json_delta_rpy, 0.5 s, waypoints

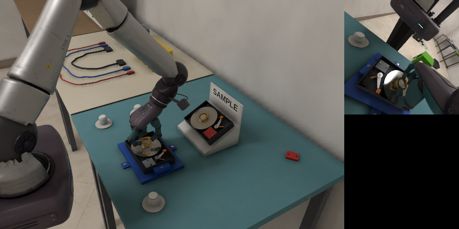R 386 158 38, 1 0 -100, -100 -9 -1, 18, tips 17 24 107, 17 68 108, 6 45 64, -10 42 58, -22 41 52. Base. Camera 187 -552 668, 31 76 -58, 92 -38 -1

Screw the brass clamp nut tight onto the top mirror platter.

{"arm": {"position": {"x": -1.3, "y": 0.6, "z": -12.8}, "grip": 0.02, "thumb": {"thumb_x": 0.6, "thumb_y": 2.4, "thumb_z": -1.3}, "index": {"index_x": 0.7, "index_y": -5.1, "index_z": -1.6}, "middle": {"middle_x": 0.0, "middle_y": 0.1, "middle_z": 0.0}, "ring": {"ring_x": -0.2, "ring_y": 0.2, "ring_z": -0.1}, "little": {"little_x": 0.4, "little_y": 0.0, "little_z": -0.2}}, "base": {"forward": 0.1, "left": 0.0, "turn_left": 0.0}}
